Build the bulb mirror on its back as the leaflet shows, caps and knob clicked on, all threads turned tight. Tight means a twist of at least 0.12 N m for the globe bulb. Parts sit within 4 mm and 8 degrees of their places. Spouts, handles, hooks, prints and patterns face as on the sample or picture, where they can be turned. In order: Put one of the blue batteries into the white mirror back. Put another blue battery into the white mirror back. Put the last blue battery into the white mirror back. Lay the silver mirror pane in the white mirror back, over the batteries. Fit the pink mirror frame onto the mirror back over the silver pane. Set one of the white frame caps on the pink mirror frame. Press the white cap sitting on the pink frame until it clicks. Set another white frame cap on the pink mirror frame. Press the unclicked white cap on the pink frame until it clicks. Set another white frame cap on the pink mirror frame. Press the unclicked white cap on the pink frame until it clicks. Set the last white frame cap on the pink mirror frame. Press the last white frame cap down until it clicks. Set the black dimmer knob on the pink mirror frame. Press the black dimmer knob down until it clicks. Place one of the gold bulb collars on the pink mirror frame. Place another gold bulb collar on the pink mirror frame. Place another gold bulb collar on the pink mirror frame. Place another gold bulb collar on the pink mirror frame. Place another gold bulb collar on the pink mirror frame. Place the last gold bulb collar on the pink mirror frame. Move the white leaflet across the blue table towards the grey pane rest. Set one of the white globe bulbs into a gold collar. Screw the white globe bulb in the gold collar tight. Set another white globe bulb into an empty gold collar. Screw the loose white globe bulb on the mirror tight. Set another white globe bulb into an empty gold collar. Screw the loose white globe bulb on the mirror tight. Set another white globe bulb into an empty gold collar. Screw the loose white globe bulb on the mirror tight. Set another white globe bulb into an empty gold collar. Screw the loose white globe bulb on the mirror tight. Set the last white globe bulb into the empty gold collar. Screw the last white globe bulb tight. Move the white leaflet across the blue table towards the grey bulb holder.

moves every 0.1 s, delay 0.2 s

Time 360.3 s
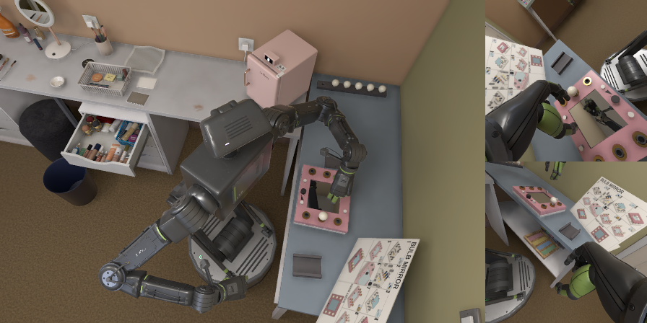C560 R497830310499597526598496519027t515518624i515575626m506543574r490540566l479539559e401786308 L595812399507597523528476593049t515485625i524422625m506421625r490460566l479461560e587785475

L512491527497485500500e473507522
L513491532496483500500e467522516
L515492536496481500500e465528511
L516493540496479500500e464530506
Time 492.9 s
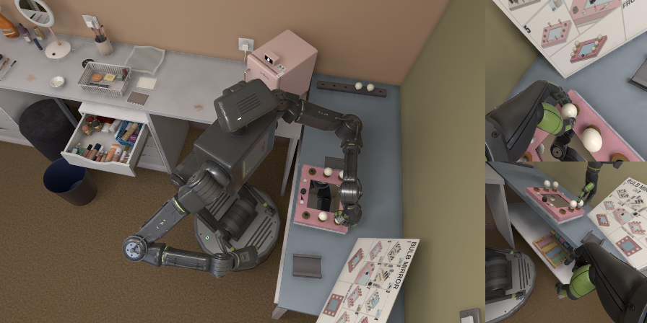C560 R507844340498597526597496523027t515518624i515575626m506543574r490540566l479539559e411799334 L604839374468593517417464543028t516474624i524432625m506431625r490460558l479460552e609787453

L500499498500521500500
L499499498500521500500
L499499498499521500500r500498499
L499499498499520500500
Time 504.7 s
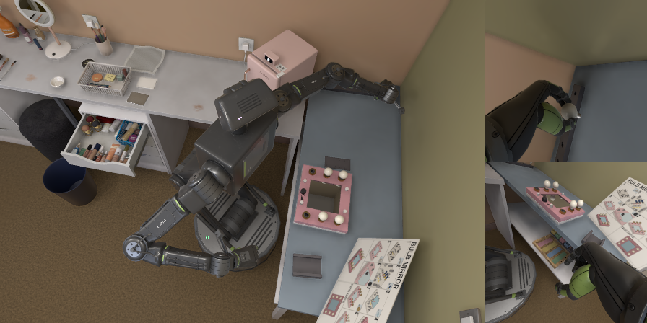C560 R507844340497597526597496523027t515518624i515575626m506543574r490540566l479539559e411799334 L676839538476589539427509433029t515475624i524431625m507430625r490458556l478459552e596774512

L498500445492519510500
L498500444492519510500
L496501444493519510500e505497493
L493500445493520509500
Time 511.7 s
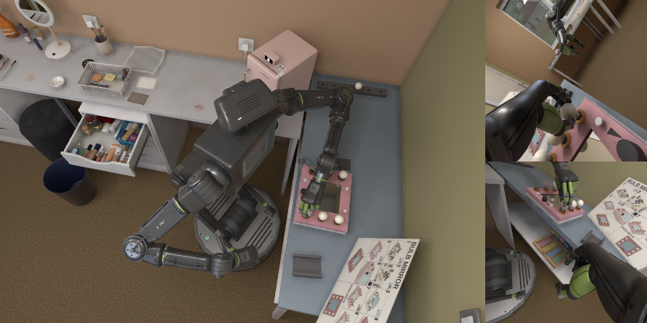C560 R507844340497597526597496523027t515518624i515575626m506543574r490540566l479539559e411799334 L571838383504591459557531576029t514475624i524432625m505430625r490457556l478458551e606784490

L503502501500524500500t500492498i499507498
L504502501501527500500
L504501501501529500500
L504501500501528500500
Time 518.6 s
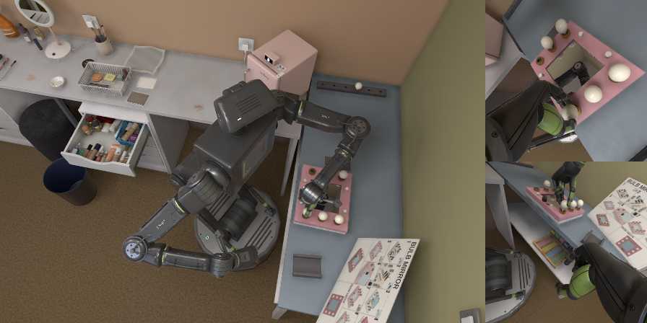C560 R507844340498597526597496523027t515518624i515575626m506543574r490540566l479539559e411799334 L571838383486593467466464413029t515477625i524434626m507433625r490458556l478458551e608766435

hold
hold
L500499501500498500500t501485496i499507498m500505498r500499500
L500499501500496500500t500495499i500502499m500502499
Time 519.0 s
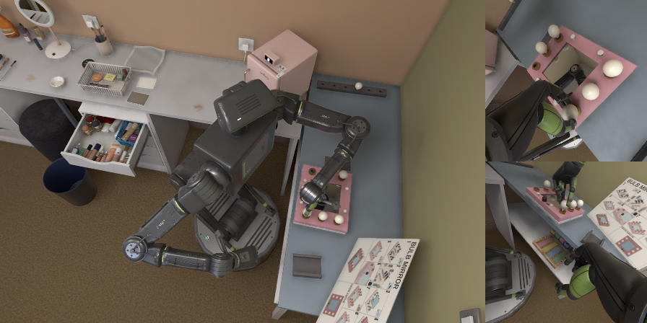C560 R507844340497597526597496523027t515518624i515575626m506543574r490540566l479539559e411799334 L571838383484593468459464416029t515477625i524434626m507433625r490458556l478458551e608765435

L499499501500490500500t500501500i500499500m500499500r500501500
L498499501499481500500t500503500i500497500m500497500r500501500
L497499501499466500500t501505500i500495500m500495500
L496499501499453500500t501506500i500491500m500493500r500501504l500502504e500507501
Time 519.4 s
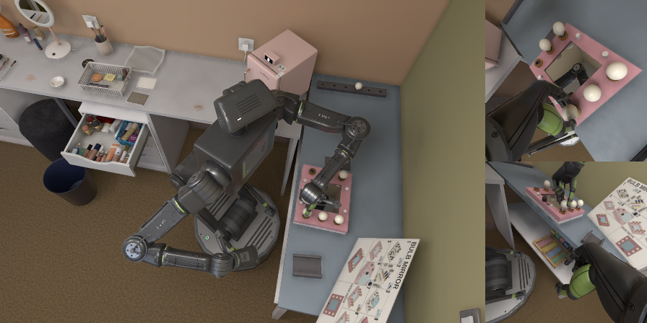C560 R507844340497597526597496523027t515518624i515575626m506543574r490540566l479539559e411799334 L571838383488594467468465412032t515479624i524433626m507432625r490458556l478458551e608765434

L496499500500448501500t500502500i500493500l500501503e501506503
L496499499500447501500i500497500r500501507l501502505e502504505
L496500499500447500500t500498500l501501503
L497499499499447499500r500501503
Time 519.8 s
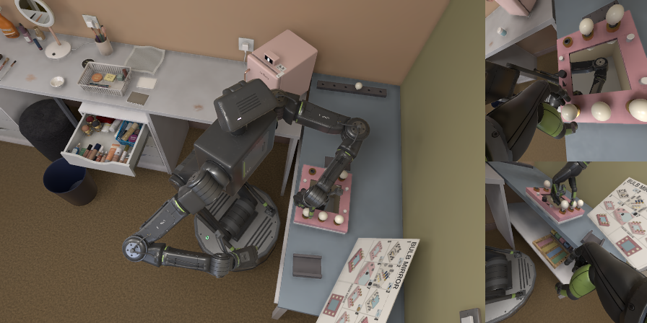C560 R507844340498597526597496523027t515518624i515575626m506543574r490540566l479539559e412798334 L570837383512594467531465412044t515484624i524424626m507425625r490459559l478460554e608768435

L498500499499448500500r500500502l500500502
L498499498499447500500r500500502e504502512
L499499497499447500500r500500502l500500502
L499499497500448500500l500500502
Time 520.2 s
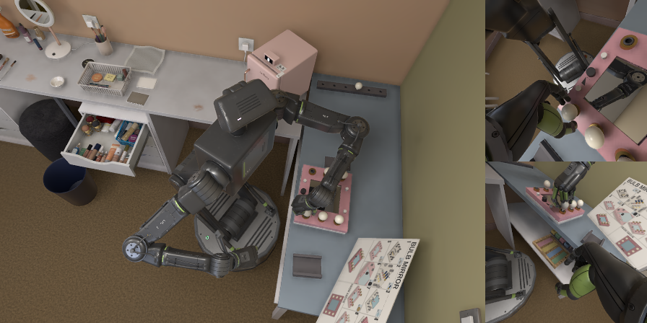C560 R507844340497597526597496523027t515518624i515575626m506543574r490540566l479539559e411799334 L570837382532593485585464461043t515482624i524424626m507424625r490460564l479461557e609771439

L500500497500448500500r500500501e504498512
L501499497499447500500
L502499498499447500500
L502499498499447500500
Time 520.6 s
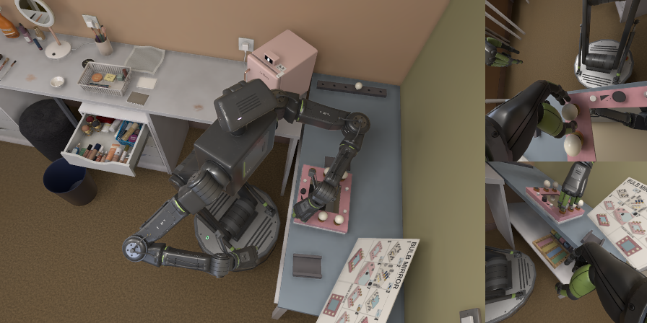C560 R507844340498597526597496523027t515518624i515575626m506543574r490540566l479539559e411799334 L570838381534593513588464532043t515482624i524424626m507424625r490460566l478461559e611771444

L502499498499447500500e502498508
L503499499499447500500
L504499500500448500500
L504499501500448501500e500502502
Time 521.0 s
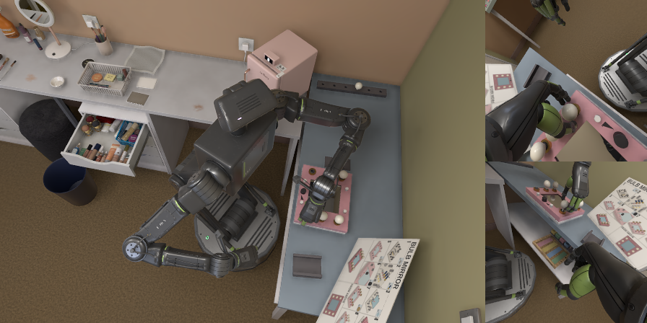C560 R507844340498597526597496523027t515518624i515575626m506543574r490540566l479539559e411799334 L570837381515593533538464585043t515482624i524425626m507424625r490460566l478461559e612770448

L504499501499447500500
L504499501499449500500
L502499502500461500500
L502499502500476500500
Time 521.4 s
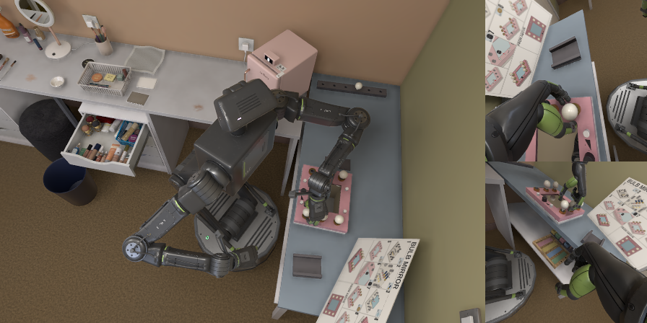C560 R507844340497597526597496523027t515518624i515575626m506543574r490540566l479539559e411799334 L571837381487593533467464587043t515482624i524425626m507424625r490460566l478461559e612771450

L501499501500488500500
hold
hold
hold
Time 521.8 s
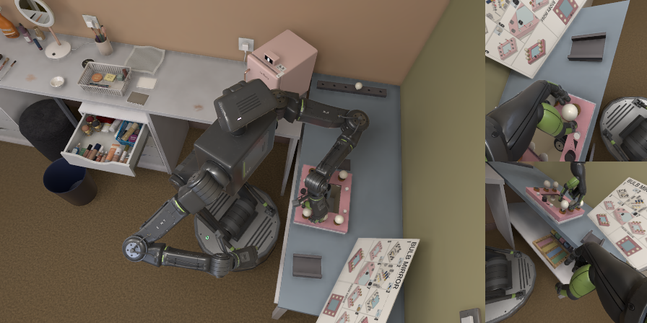C560 R507844340497597526597496523027t515518624i515575626m506543574r490540566l479539559e411799334 L571837381477593528441464572043t515482624i524425626m507424625r490460566l478461559e611774449

L500500501500501500500t500489500i500511500m500511500
L500500501500502500500t500495500i500503500m500502500
L500500500500504500500t500497500i500504500m500503500
L500500500500508500500t500497499i499503499m500501499
L499500500500516500500t500489498i499507499m499506499r500500498l501500499e501495501
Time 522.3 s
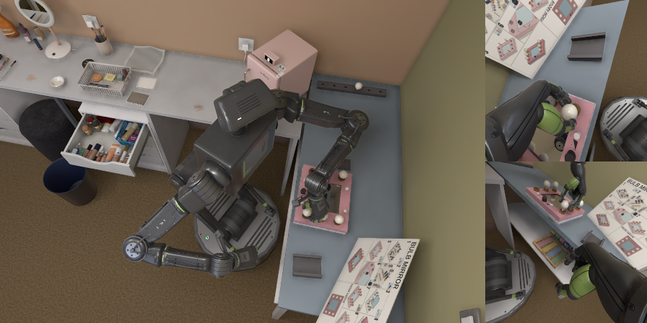C560 R507844340498597526597496523027t515518624i515575626m506543574r490540566l479539559e411799334 L571838381478593528442464573032t515477625i524431626m507430625r490460566l478461559e611774449

L499500500500525500500t501482496i499509498m499509498r500500497l501500497
L498500500500539500500t500486497i499506499m500506499r500500497
L497500500500551500500t500485496i499507498r500500497l501500497
L496500501500556500500t500483495m500506498r500500497
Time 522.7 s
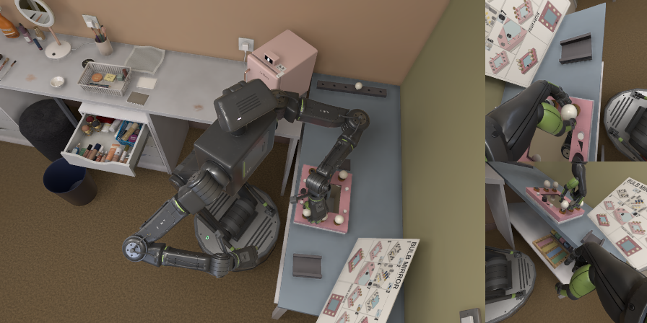C560 R507844340498597526597496523027t515518624i515575626m506543574r490540566l479539559e411799334 L571838381485593533460464584029t516476624i523433625m506432625r490460564l479461558e612772449

L496500502500557501500t500481495i499508498m500507498r500500497l500500498
L496500503500557501500r500500497l500500498
L497500503500558500500l500500498e499496492
L497500504500558500500r500499497l500499498
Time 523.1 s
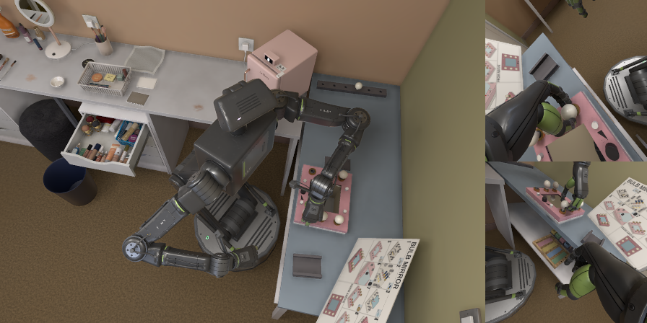C560 R507844340498597526597496523027t515518624i515575626m506543574r490540566l479539559e411799334 L570838381513593534533464587029t516476624i523433625m506432625r490460561l479461555e612771449

L498500504500557501500
L499500505501557501500
L500500505501558500500t499481495r500499499l500499499
L501500505501558500500e496498486
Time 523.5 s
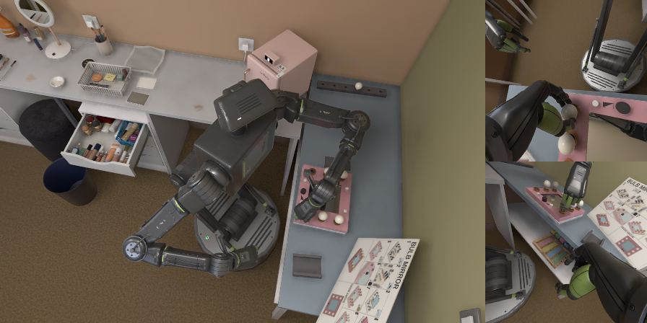C560 R507844340498597526597496523027t515518624i515575626m506543574r490540566l479539559e411799334 L570838382534593512587464532028t516476624i523433625m507432625r490460558l479460552e611770444

L501500505501557500500e496495486
L502500505501557500500m499507497r499499499l500499499e496495487
L503499504501558500500e496497489
L504499503501558500500e497494491
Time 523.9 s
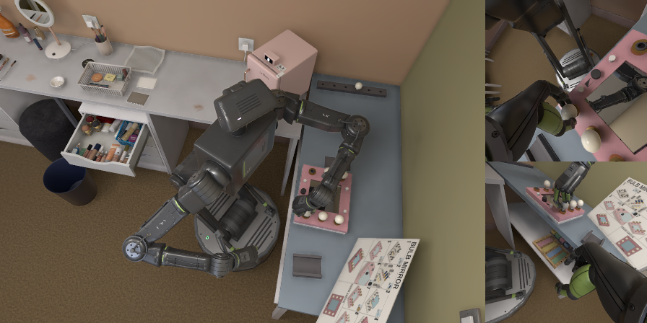C560 R507844340497597526597496523027t515518624i515575626m506543574r490540566l479539559e411799334 L570838382532593482582464455028t516476624i523433625m507432625r490459557l478459552e609770439

L504500503501557500500
L504500502500558500500
L504499501501555500500
L503499501501542500500t499483496i499509498r500499500
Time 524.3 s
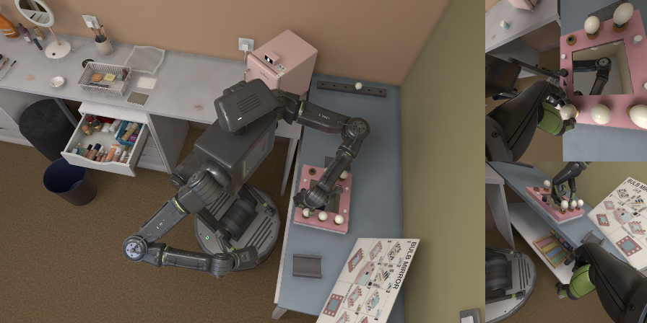C560 R507844340497596526597496523027t515518624i515575626m506543574r490540566l479539559e411799334 L571838383507593465519464409028t516475624i523433625m506432624r490458556l478458551e608767435

L501499501501526499500
L500499502500512499500
L500499502500504500500
hold
